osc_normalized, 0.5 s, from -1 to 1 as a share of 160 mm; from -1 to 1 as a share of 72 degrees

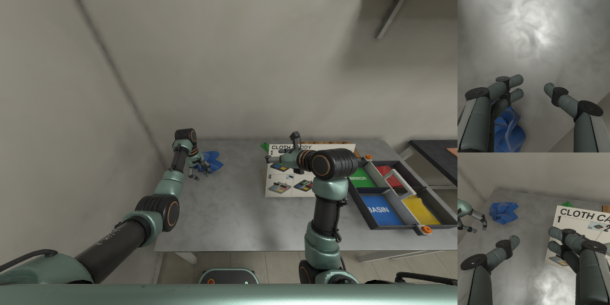R 503 -178 1151, 68 27 -69, 32 -95 -6, 41, tips 0 -30 146, 12 29 147, -12 29 147. L 557 139 929, -21 -18 -96, -65 76 0, 30, tips 0 24 145, 12 -23 146, -12 -23 146. Base. Head 0 49. Camera 130 0 1595, 66 0 -75, 0 -100 0

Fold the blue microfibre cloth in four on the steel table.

[0.004, -0.002, -0.002, 0.000, 0.000, 0.000, 0.34, 0.000, 0.000, 0.000, 0.000, 0.000, 0.000, 0.000, 0.000, 0.000, 0.004, -0.002, -0.002, 0.000, 0.000, 0.000, 0.53, 0.000, 0.000, 0.000, 0.000, 0.000, 0.000, 0.000, 0.000, 0.000, 0.806, -0.119, 0.004, 0.000, 0.000]
